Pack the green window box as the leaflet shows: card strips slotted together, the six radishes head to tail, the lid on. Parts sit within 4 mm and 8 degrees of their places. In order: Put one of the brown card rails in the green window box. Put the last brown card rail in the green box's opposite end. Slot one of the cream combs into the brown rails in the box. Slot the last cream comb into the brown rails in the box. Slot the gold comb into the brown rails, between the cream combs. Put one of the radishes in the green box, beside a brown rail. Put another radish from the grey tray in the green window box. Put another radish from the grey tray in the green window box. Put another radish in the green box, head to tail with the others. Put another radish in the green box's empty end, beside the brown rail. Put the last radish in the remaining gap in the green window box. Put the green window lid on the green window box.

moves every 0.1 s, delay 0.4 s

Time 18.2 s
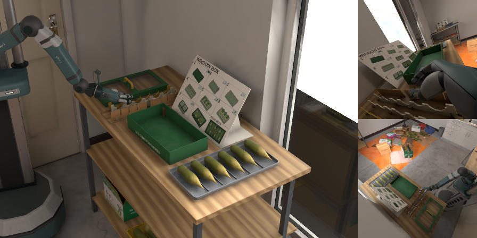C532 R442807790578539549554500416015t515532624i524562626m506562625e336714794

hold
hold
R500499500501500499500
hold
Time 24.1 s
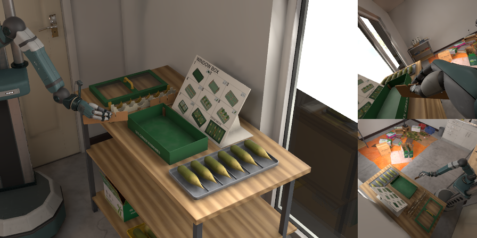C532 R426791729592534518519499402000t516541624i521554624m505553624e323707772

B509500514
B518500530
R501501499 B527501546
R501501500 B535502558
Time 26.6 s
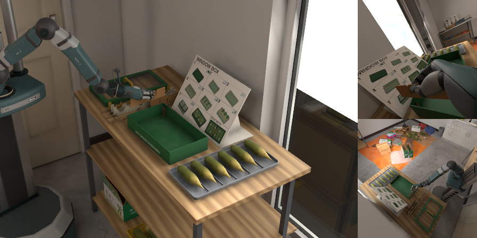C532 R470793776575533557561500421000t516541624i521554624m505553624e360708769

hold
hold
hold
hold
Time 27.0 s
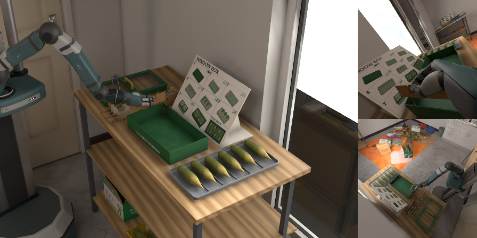C532 R469798773577528557559503419000t516541624i521554624m505553624e363711768

R505494501499500500500
R510487502497499501500
R512484503495498501500
R511486503496498501500
R507491502498499501500
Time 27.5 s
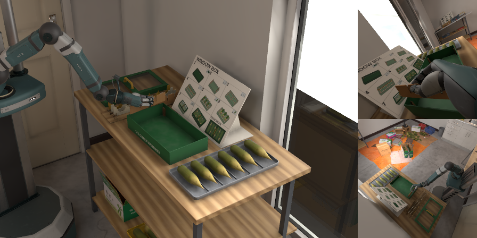C532 R470798773577528557559503419000t516541624i521554624m505553624e363712768

hold
hold
hold
B499500499
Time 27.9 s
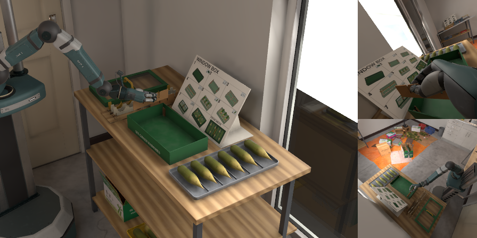C532 R474793774576532557560500420000t516541624i521554624m505553624e362710768

B492500495
B481500488
B476500486
B483500491
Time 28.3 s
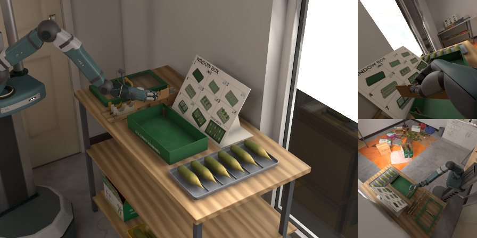C532 R475792775575533557560500420000t516541624i521554624m505553624e361709768

R501500499
hold
hold
hold
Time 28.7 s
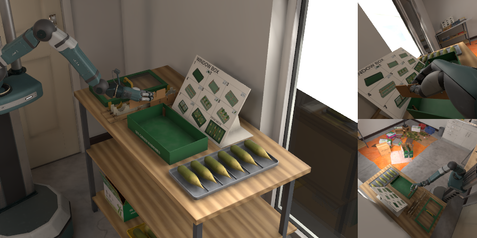C532 R469791774577533554558499418000t516541624i521554624m505553624e357709771

hold
hold
R499509499499500502500
R498517499498499504500
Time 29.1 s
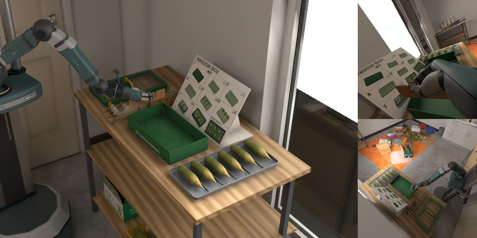C532 R469792774577533554558500418000t516541624i521554624m505553624e355709771

R499516499498500504500
R499510499499500502500
R499505499499500501500
hold
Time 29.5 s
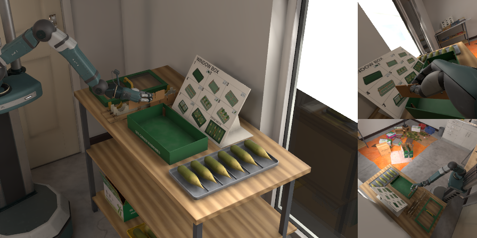C532 R469793773577534554558500418000t516541624i521554624m505553624e356710771

R500501500
hold
hold
hold
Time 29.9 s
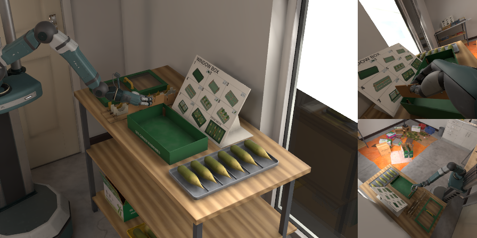C532 R468798773575538554558500419000t516541624i521554624m505553624e357712771

R500499501501500496500
R501499502503501493500
R501500502503501493500
R501500501502500495500
hold
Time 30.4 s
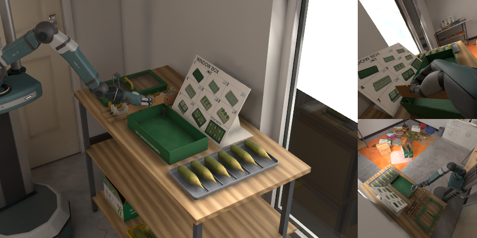C532 R468799773575538554558500419000t516541624i521554624m505553624e357712771

R500500500501500499500
hold
hold
hold
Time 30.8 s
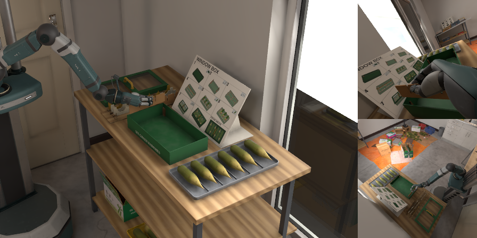C532 R469798774578530554558498418000t516541624i521554624m505553624e359715771

R500501501
R501504501
R501508500
R500511499
R498508498
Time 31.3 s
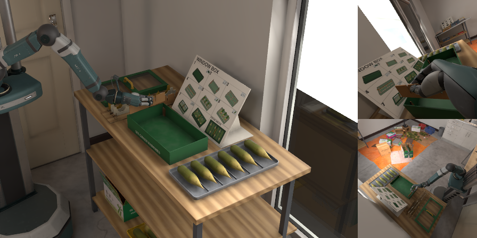C532 R469798774579529555557498418000t516541624i521554624m505553624e359715771

R496504498
R497503498
R499504499
R501505500499500502500
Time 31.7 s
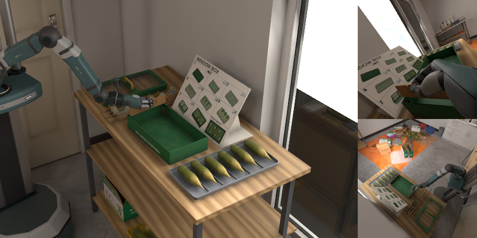C532 R469802774579529555557498418000t516541624i521554624m505553624e361717771

R501503501498499505500
hold
R500500500
hold
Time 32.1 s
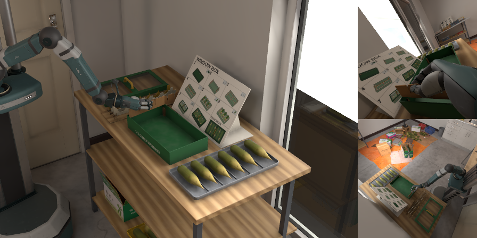C532 R468804773579529554557498418000t516541624i521554624m505553624e361718771

hold
R501503500
R501507499
R501510499501500501500
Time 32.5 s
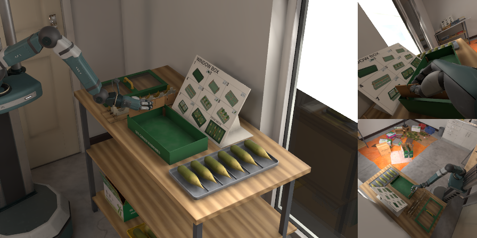C532 R469804774577533554558499418000t516541624i521554624m505553624e361717771

R500510499
R499510500500500500500
R499509500
R500505500
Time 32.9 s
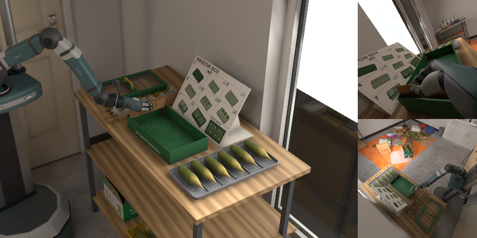C532 R469806774577533554558499418000t516541624i521554624m505553624e362719771

hold
R500500500
hold
Rt501509497i500494498m500496498
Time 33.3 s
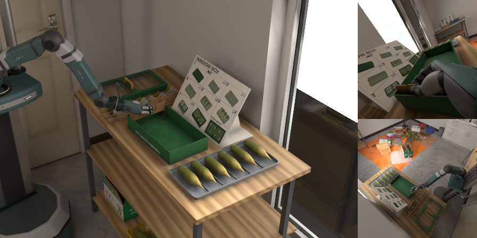C532 R469810774577533554558500418000t516541624i521554624m505553624e363722771

R500499499t500503499i500498499m500498499
Rt500499500i500501500m500501500
R501499498t500497500i499503500m500503500
R501499498t500495500i499505500m500505500
R501494499t500496500
R500488499t500496500i500501500
R500480500t500497500i502501501m500502501
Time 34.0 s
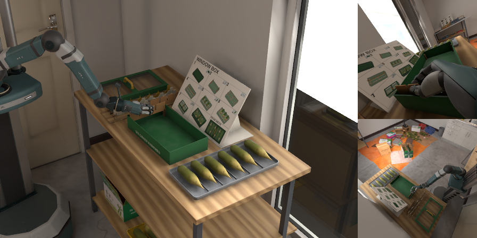C532 R469810773577533554558500418001t516539624i521555624m505554624e363722771

R500477500i503501501m501502501
R499484500i503502501m501502501
Rt499499500m501502500
hold
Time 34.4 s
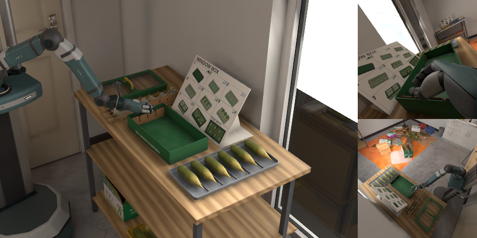C532 R469807773577533554557500418010t516534624i520559624m505559624e363720771

hold
R514498508499498501500
R530497517498496503500
R543498525497495505500
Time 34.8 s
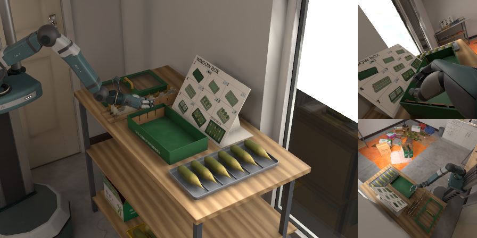C532 R469801773577533554557500418013t516533624i523561626m506561625e360716771

R548498528497495505500i500501500
R544496526497495504500
R535497521497496503500
R520498511498498502500
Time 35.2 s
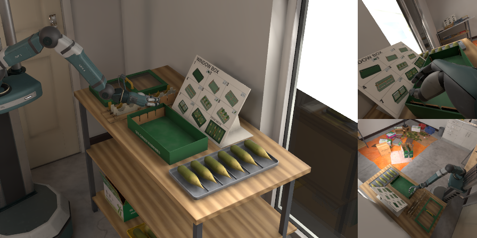C532 R478801778574537556560500420014t515532624i523561626m506561625e361718772

hold
R500499500
hold
hold
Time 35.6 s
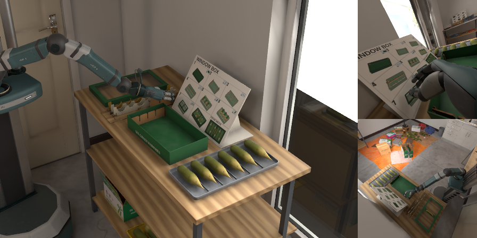C532 R494800788568543559565500424014t515532624i523562626m506561625e366728776

hold
B500500496
B500500484
B500500467
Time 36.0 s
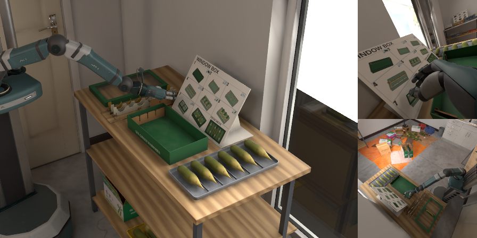C532 R495800788568543559566500424014t515532624i523562626m506561625e367729777

R500500497 B500500450
B500500439
R500500499 B500500431
R500500500 B500500429
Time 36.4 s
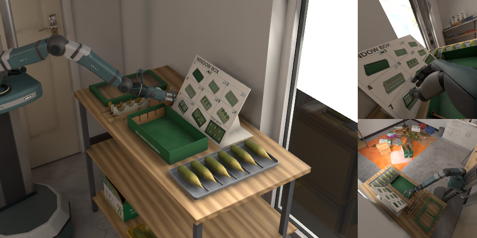C532 R495800782570543557563500423014t515532624i523562626m506561625e367730775

B500500430
B500500435
B500500444
B500500458
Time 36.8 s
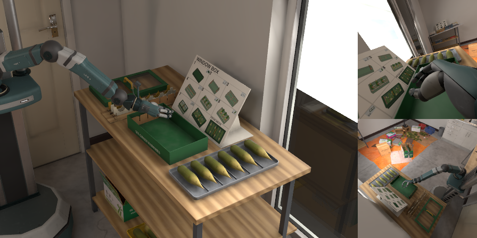C532 R490800742579543543548500412014t515532624i523562626m506561625e364730760

R500500501 B500500473
B498500489
R500500502 B491500499
R500499502 B479500502
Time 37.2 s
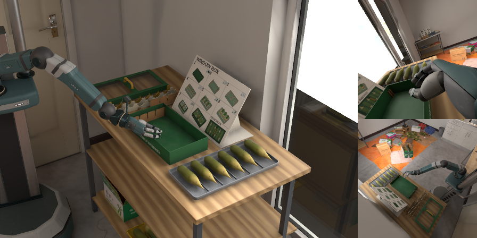C532 R479800704586543528531500405014t515532624i523562626m506562625e357730744

B466500501
B454500499
B445500499
B439500499
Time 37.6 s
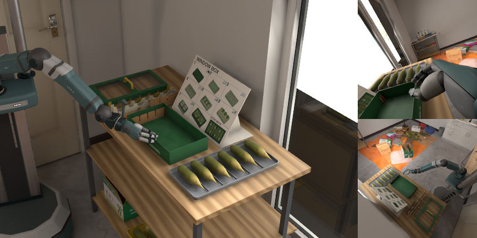C532 R476801700586543526529500404014t515532624i523562626m506562625e355730742

B437500500
B438500500
B443500500
B450500500
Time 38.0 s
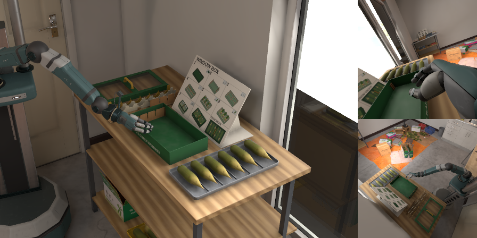C532 R469800720586543526529500404014t515532624i523562626m506562625e349730759

B461500500
B473500500
B487500501
B497500508
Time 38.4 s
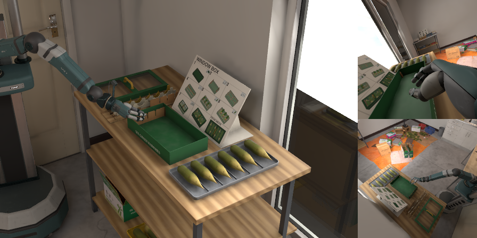C532 R460800744586543526529500404014t515532624i523562626m506562625e340730783

B501500525
R501500501 B501500544
R501499504 B500500558
R500500502500500500500 B500500562
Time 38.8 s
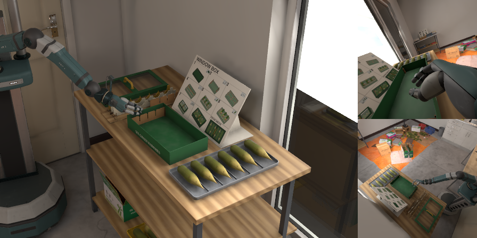C532 R457800753586543526529500404014t515532624i523562626m506562625e336730795

B500500559
B500500549
B500500532
R499499499 B500500513
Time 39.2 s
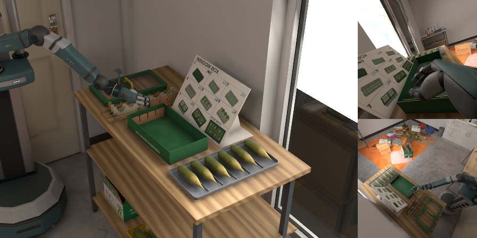C532 R467800780582543537541500409014t515532624i523562626m506562625e340730804

R499499497
hold
hold
hold
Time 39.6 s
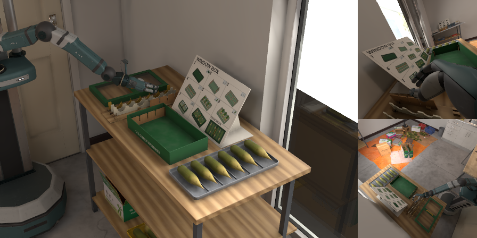C532 R473800807577543547552500415014t515532624i523562626m506562625e345730816

R500500500
hold
hold
R500503500
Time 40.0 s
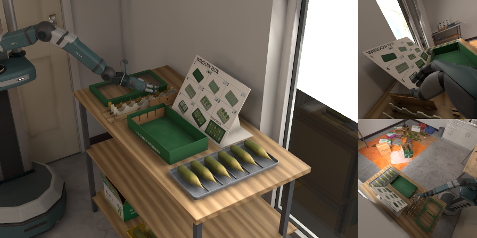C532 R473800806577543547552500415014t515532624i523562626m506562625e345729816

R500517498
R500530496501501500500
R500527496
R500513498
R499504499
R499502500
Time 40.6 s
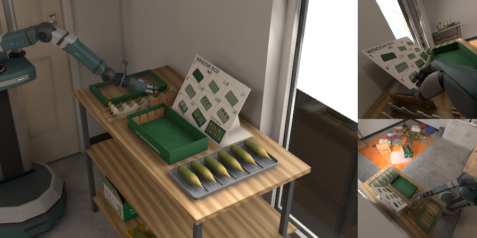C532 R473803806577543547552500415014t515532624i523562626m506562625e346731816

R500502500
hold
hold
hold
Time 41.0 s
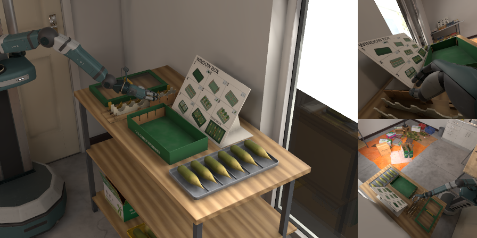C532 R473810805577543547551501414014t515532624i523562626m506562625e347737815

R500505500501500499500
R499509500
R499512500
R500510499
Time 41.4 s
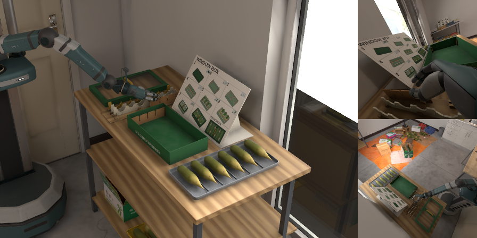C532 R473811805577543547551501414014t515532624i523562626m506562625e347737815

R500511499
R500511500
R500507500
hold
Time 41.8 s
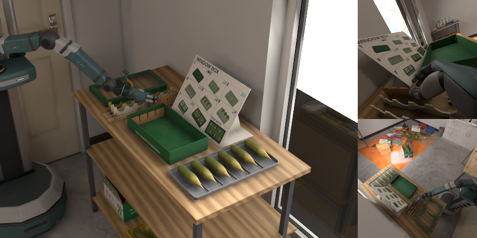C532 R473815805578542547551501414014t515532624i523562626m506562625e348739815

hold
hold
Rt500505500i498496499m499496500
hold
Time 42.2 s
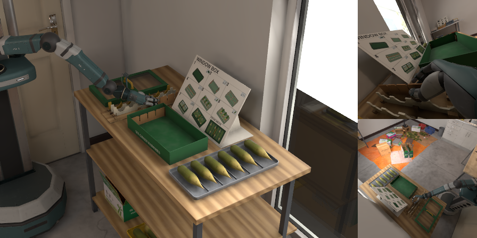C532 R473818805578542547551501414014t515532624i523562626m506562625e349743815

Rt501505500i499496499
Rt501507499i499496499m499496499
Rt501506499i500496499m499495499
Ri499496499
Rt501505499m500496499
